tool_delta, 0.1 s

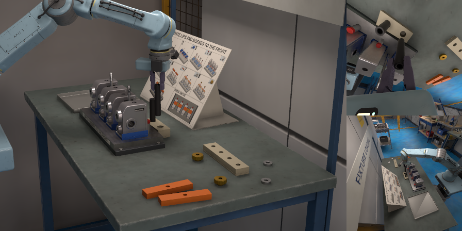R -40 534 1789, 1 100 0, 96 -1 -29, 18. Base. Camera 707, 0 33 94, 100 0 0

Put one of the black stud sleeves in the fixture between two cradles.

R487482457500500483482 B500500500
